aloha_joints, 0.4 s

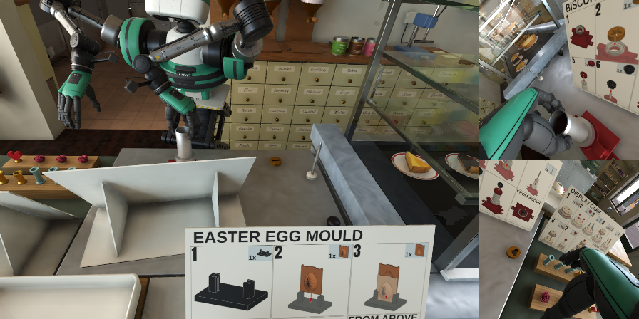R joints -4 119 23 136 78 -55 68, 457 -220 175, 0 0 -100, 100 0 0, 96, tips 15 -12 123, 21 106 124, 4 106 125, -13 107 122, -28 104 102. L joints 140 17 -122 102 107 -102 155, 469 108 170, 0 1 -100, -9 -100 -1, 39, tips 15 -19 125, 24 -74 126, 6 -73 126, -10 -40 66, -22 -39 60. Torso joints 179. Base. Camera 1132 378 607, -79 -11 -60, -17 98 5
[2.438, 0.292, -2.123, 1.782, 1.875, -1.773, 2.697, 0.41, 0.015, -0.019, 0.125, 0.024, -0.074, 0.126, 0.006, -0.073, 0.126, -0.010, -0.040, 0.066, -0.022, -0.039, 0.060, -0.063, 2.079, 0.405, 2.372, 1.363, -0.957, 1.194, 1.00, 0.015, -0.012, 0.123, 0.021, 0.106, 0.124, 0.004, 0.106, 0.125, -0.013, 0.107, 0.122, -0.028, 0.104, 0.102, 0.179, 0.000, 0.000, 0.000]

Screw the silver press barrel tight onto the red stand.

[2.509, 0.422, -2.120, 2.015, 1.633, -1.600, 2.342, 0.23, 0.017, -0.044, 0.118, 0.022, -0.062, 0.122, 0.006, -0.063, 0.121, -0.010, -0.040, 0.062, -0.021, -0.040, 0.056, -0.057, 2.079, 0.407, 2.373, 1.369, -0.960, 1.192, 1.00, 0.015, -0.012, 0.123, 0.021, 0.106, 0.124, 0.004, 0.106, 0.125, -0.013, 0.107, 0.122, -0.028, 0.104, 0.102, 0.178, 0.000, 0.000, 0.000]
